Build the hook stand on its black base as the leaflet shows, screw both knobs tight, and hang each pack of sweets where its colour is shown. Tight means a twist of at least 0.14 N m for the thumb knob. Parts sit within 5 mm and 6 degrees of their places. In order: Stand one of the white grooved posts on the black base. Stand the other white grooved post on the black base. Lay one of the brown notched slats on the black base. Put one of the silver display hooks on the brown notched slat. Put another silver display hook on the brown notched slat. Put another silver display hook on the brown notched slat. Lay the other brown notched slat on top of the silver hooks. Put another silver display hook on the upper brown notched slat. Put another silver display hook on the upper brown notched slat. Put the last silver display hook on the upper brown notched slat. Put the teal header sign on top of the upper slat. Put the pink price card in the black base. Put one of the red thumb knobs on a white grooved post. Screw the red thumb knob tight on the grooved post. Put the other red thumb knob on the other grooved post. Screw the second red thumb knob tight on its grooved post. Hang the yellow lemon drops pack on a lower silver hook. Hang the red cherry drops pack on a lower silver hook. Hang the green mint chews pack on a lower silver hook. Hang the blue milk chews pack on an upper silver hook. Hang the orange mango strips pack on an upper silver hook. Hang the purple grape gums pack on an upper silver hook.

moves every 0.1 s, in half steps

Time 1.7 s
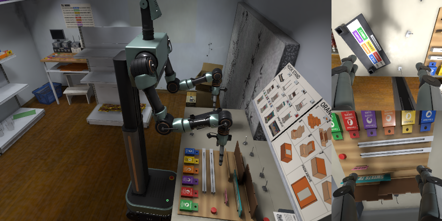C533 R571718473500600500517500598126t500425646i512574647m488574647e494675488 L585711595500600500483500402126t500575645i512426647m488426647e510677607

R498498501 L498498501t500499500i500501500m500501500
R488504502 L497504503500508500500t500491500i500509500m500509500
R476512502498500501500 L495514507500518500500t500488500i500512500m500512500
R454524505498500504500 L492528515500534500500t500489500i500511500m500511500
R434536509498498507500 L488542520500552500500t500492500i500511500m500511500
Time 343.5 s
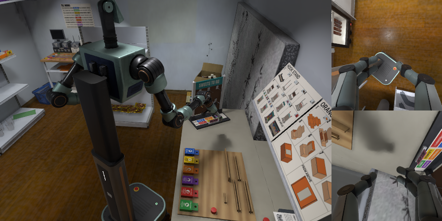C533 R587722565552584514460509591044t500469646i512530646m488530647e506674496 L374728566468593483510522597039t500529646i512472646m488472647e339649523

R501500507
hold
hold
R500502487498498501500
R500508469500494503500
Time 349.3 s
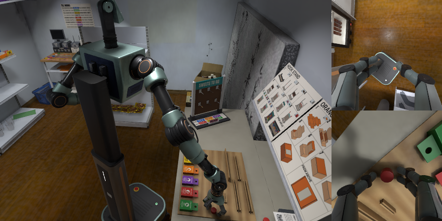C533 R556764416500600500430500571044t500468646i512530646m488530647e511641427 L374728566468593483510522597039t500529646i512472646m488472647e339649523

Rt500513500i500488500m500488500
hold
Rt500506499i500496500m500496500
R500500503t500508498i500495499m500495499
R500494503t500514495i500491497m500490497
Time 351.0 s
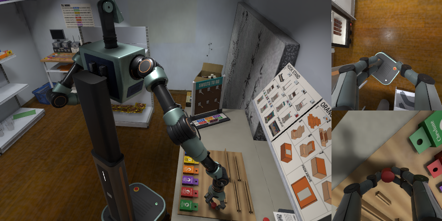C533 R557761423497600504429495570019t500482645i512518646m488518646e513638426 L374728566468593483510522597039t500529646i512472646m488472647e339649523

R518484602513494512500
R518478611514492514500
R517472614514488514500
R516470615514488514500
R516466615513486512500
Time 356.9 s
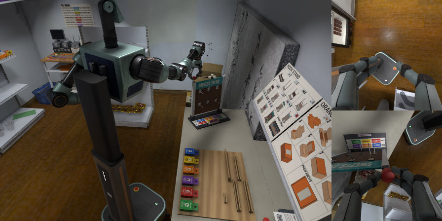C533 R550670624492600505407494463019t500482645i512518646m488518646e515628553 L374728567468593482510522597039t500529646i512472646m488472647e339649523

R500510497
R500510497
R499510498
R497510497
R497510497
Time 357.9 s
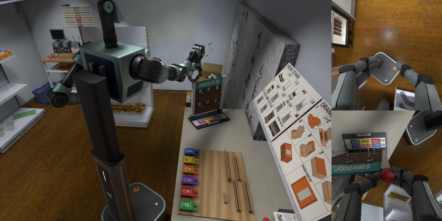C533 R550675624492600505407495463019t500482645i512518646m488518646e515630553 L374728566468593482510522597039t500529646i512472646m488472647e339649523

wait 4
Rt500508497i500493498m500492497
Rt500501500i500499500m500499500
Rt500499500i500501500m500501500
Rt500498500i500503500m500503500
Rt500497500i500504500m500504500
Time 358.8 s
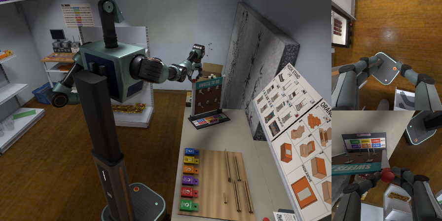C533 R550675624492600505407494463023t500480645i512519646m488520647e515630553 L374728567468593482510522597039t500529646i512472646m488472647e339649523

Rt500497500
Rm500503500
Rt500498500i500502500
Rt500498500
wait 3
R500496497499500498500
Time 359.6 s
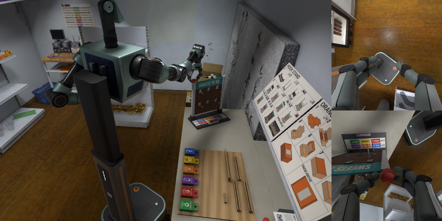C533 R550675624492600505407494463031t500475645i512524646m488524647e515630553 L374728567468593482510522597039t500529646i512472646m488472647e339649523

R497496497497500497500
R496494498496500493500
R496496498495500491500
R497496497495500491500
R497496497496500493500
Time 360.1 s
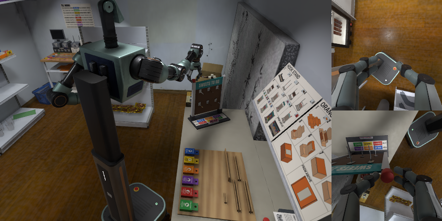C533 R549675624498600501407498463031t500475645i512524646m488524647e513629554 L374728567468593482510522597039t500529646i512472646m488472647e339649523

R497496497498500494500
hold
hold
R500498497500454500500
R500498497498414501500
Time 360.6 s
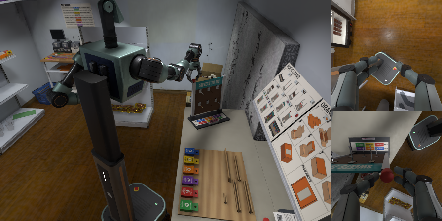C533 R549674624500600500413500451031t500475645i512524646m488524647e512629555 L374728567468593482510522597039t500529646i512472646m488472647e339649523

R500498497498434501500
R499498498500474500500
hold
hold
R499498496t500504500i500496500m500496500
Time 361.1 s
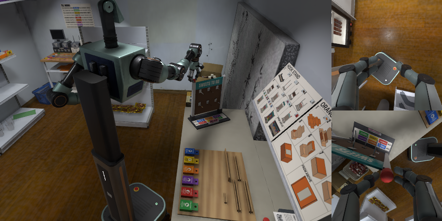C533 R549674624500600500430500428031t500475645i512524646m488524647e512628555 L374728567468593482510522597039t500529646i512472646m488472647e339649523

Rm500495500
Rt500504500i500496500m500495500
Rt500499500i500496500m500495500
R499498496500508500500t500499500i500496500m500499500
R500498497502546499500t500503499i500499500m500498499
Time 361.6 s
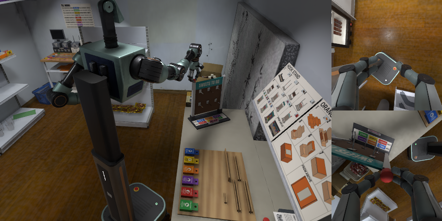C533 R549674624500600500427500432025t500477646i512518646m488519647e512629555 L374728567468593482510522597039t500529646i512472646m488472647e339649523

R500498497502588499500t500510497i500496498m500495498
R500498497500610500500t500515495i500493497m500490496
R499498496500612500500t500514495i500492497m500489496
R499496496500612500500m500488496
R499496496500614500500
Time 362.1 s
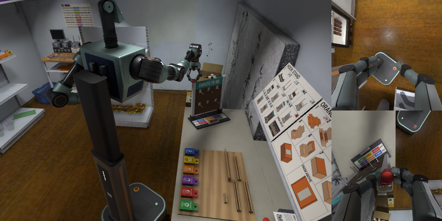C533 R549675624500600500403500524020t500481645i512516645m488520646e512629555 L374728567468593482510522597039t500529646i512472646m488472647e339649523

R500496497500616500500
R500496497500616500500
R499496496500614500500
R499496496499612498500
R499496496499614498500t500510497i500494499m500489497
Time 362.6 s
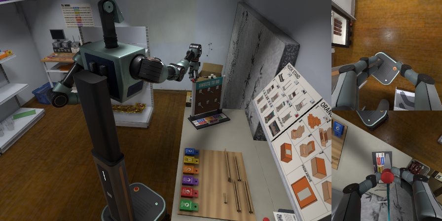C533 R549675624500600499471501596020t500481645i512516645m488519646e512629555 L374728567468593482510522597039t500529646i512472646m488472647e339649523

R499496496500614500500
R499496496500616500500
R499498496500616500500i500494498
R497498497500612500500t500512495i500493497m500488496
R497498497500614500500
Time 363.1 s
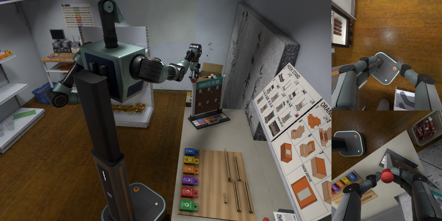C533 R549675624499600500568501573020t500480645i512516646m488519647e512629555 L374728567468593482510522597039t500529646i512472646m488472647e339649523

R497496497500612500500t500513495
R497496497500616500500t500508497i500497499m500491497
R497496497500616500500t500509497i500496499m500490497
R497496497500614500500
R499498498500612500500i500495498
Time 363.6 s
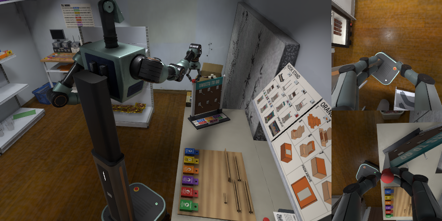C533 R549675624499600500598501478021t500480645i512517646m488520647e512630555 L374728567468593482510522597039t500529646i512472646m488472647e339649523

R499498498500614500500
R500496497500614500500t500511496i500494498m500488496
R500496497500612500500t500512496i500493498
R500498497500614500500m500487496
R500496497502614499500
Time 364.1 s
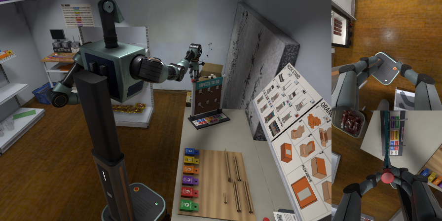C533 R549675624500600500530500405020t500481645i512516646m488519647e512629555 L374728567468593482510522597039t500529646i512472646m488472647e339649523

R500496497502612499500
R500498497500606500500
R500496497500568500500
R500496497500524500500
hold
